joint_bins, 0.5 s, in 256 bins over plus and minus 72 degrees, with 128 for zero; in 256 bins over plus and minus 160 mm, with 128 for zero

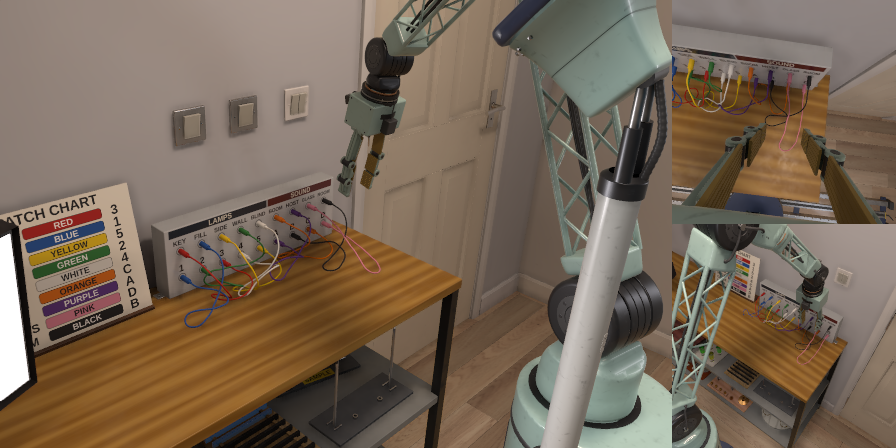R joints 12 20 112 5 35 -15, 736 -135 245, 23 0 -97, -1 -100 0, 70. Torso joints 30. Camera -284 1011 849, 62 -66 -43, -71 -70 4

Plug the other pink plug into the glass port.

done
